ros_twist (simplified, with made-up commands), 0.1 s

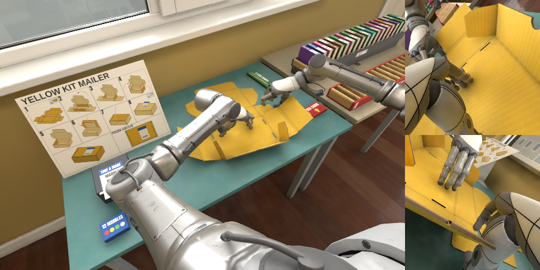R 716 -186 15, 18 26 -95, 23 93 29, 24, tips 15 23 122, 17 79 124, 7 47 80, -11 44 72. L 638 10 15, 15 -2 -99, -6 100 -3, 104, tips 9 10 133, 25 -113 135, 7 -112 135, -11 -113 131. Base. Camera 120 288 649, 64 -17 -75, -33 -94 -7

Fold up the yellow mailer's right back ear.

right_twist: {linear: {x: 0.001, y: 0.030, z: 0.000}, angular: {x: 0.00, y: 0.00, z: 0.00}}
right_gripper: {position: 0.024}
right_thumb: {thumb_x: 0.000, thumb_y: 0.000, thumb_z: 0.000}
right_index: {index_x: 0.000, index_y: 0.000, index_z: 0.000}
right_middle: {middle_x: 0.000, middle_y: 0.000, middle_z: 0.000}
right_ring: {ring_x: 0.000, ring_y: 0.000, ring_z: 0.000}
left_twist: {linear: {x: 0.000, y: 0.000, z: 0.000}, angular: {x: 0.00, y: 0.00, z: 0.00}}
left_gripper: {position: 0.091}
left_thumb: {thumb_x: 0.000, thumb_y: 0.000, thumb_z: 0.000}
left_index: {index_x: 0.000, index_y: 0.000, index_z: 0.000}
left_middle: {middle_x: 0.000, middle_y: 0.000, middle_z: 0.000}
left_ring: {ring_x: 0.000, ring_y: 0.000, ring_z: 0.000}
cmd_vel: {linear: {x: 0.000, y: 0.000}, angular: {z: 0.00}}
